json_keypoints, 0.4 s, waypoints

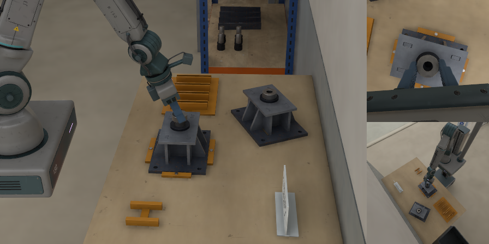R 480 117 130, 34 10 -94, 27 -96 0, 40. Base. Camera 564 -1231 935, -5 85 -53, 100 3 -4
{"arm": {"points": [439.1, 105.4, 242.5, 471.9, 145.9, 130.2, 488.2, 87.8, 130.3]}, "base": [0.0, 0.0, 0.000]}

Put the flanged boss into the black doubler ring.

{"arm": {"points": [438.4, 106.7, 232.7, 477.3, 127.3, 120.6, 482.5, 107.4, 120.6]}, "base": [-0.1, 0.0, 0.001]}
